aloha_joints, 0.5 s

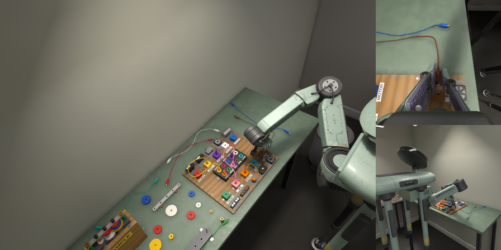R joints 60 118 -89 134 -79 103 -18, 557 -76 65, -1 -55 -84, -100 0 0, 12. Torso joints 583. Base. Camera 208 680 1129, 53 -42 -73, -72 -68 -14
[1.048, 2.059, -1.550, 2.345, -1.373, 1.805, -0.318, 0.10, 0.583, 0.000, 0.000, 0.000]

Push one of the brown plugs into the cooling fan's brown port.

[1.056, 2.045, -1.516, 2.345, -1.352, 1.784, -0.318, 0.08, 0.583, 0.000, 0.000, 0.000]
